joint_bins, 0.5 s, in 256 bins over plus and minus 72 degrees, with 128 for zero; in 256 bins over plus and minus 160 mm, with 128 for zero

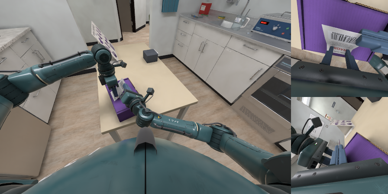R joints 38 14 -75 108 -39 -54 119, 485 102 952, 88 47 -1, 33 -63 -70, 0. L joints 78 39 -78 96 81 -94 -5, 483 168 912, 0 -1 -100, -88 -47 0, 36. Torso joints 372. Base. Head 0 49. Camera 108 0 1297, 66 0 -75, 0 -100 0

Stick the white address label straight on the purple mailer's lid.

128 129 129 128 129 129 128 42 127 128 128 128 128 129 128 83 128 128 128 128 128 128
